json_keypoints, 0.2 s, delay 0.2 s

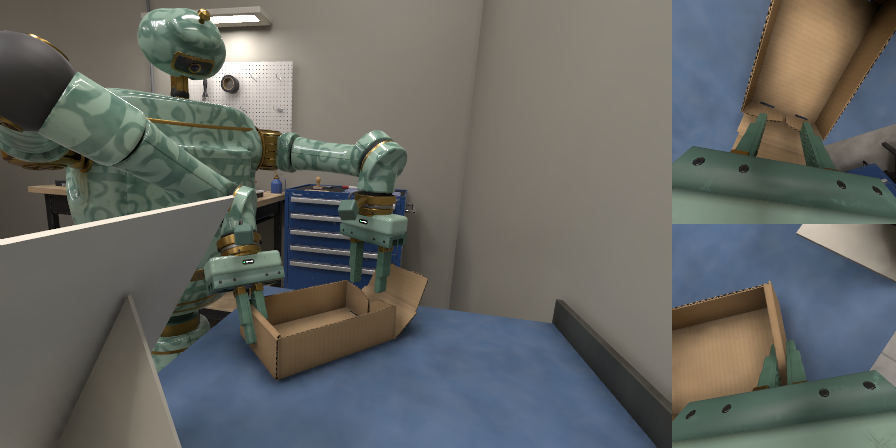R 465 -77 894, 50 -13 -85, -25 -97 0, 8. L 530 111 951, -2 -1 -100, -99 10 2, 47. Base. Camera 860 -365 1160, -64 74 -19, 75 66 4
{"right": {"points": [404.9, -61.2, 996.7, 468.8, -63.7, 894.1, 461.6, -91.1, 894.2]}, "left": {"points": [532.7, 112.0, 1071.2, 497.0, 114.0, 951.9, 563.7, 107.1, 950.7]}, "base": [0.0, 0.0, 0.000]}

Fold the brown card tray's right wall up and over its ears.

{"right": {"points": [405.3, -61.4, 996.5, 468.7, -65.5, 894.0, 462.5, -89.2, 894.0]}, "left": {"points": [542.2, 52.7, 1080.8, 516.1, 25.9, 965.0, 548.1, 49.2, 959.3]}}
